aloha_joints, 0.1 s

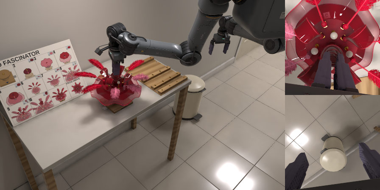R joints 16 -4 -14 73 4 -89 11, 511 -122 889, 0 0 -100, 0 100 0, 94. L joints 16 -2 82 107 -45 -112 -121, 222 595 999, 1 3 -100, 99 13 2, 12. Torso joints 607. Base. Camera -804 737 1703, 75 -21 -63, -23 -97 5
[0.272, -0.043, 1.431, 1.876, -0.789, -1.951, -2.116, 0.12, 0.272, -0.073, -0.251, 1.280, 0.072, -1.561, 0.190, 1.00, 0.607, 0.000, 0.000, 0.000]

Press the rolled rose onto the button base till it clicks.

[0.238, -0.053, 1.424, 1.832, -0.795, -1.913, -2.090, 0.13, 0.265, -0.067, -0.249, 1.297, 0.071, -1.572, 0.187, 1.00, 0.605, 0.000, 0.000, 0.000]
